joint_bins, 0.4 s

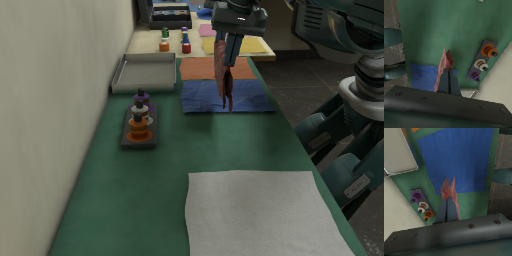R joints 95 22 -75 117 -88 93 5, 360 4 181, 16 18 -97, -99 0 -17, 2. L joints 120 65 -100 130 -74 82 -26, 360 208 182, 17 -17 -97, 99 0 17, 2. Torso joints 267. Base. Camera 476 1078 449, -3 -89 -45, -100 4 -1

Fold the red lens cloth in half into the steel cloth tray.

128 128 128 128 128 128 128 0 128 128 128 128 128 128 128 0 128 128 84 128
